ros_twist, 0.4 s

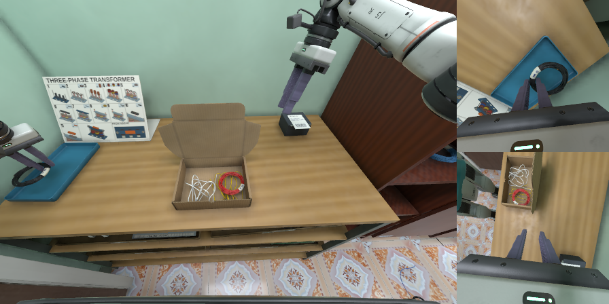R 589 -181 272, -13 23 -96, 99 5 -12, 34. L 496 678 86, 15 19 -97, -79 61 0, 18. Base. Head 0 47. Camera 150 0 531, 68 0 -73, 0 -100 0

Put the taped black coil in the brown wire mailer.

right_twist: {linear: {x: 0.000, y: 0.000, z: 0.000}, angular: {x: 0.00, y: 0.00, z: 0.00}}
right_gripper: {position: 0.034}
left_twist: {linear: {x: -0.017, y: -0.161, z: 0.093}, angular: {x: -0.03, y: 0.01, z: -0.23}}
left_gripper: {position: 0.000}
cmd_vel: {linear: {x: 0.000, y: 0.000}, angular: {z: 0.000}}
head: {pan: 0.00, tilt: 0.00}
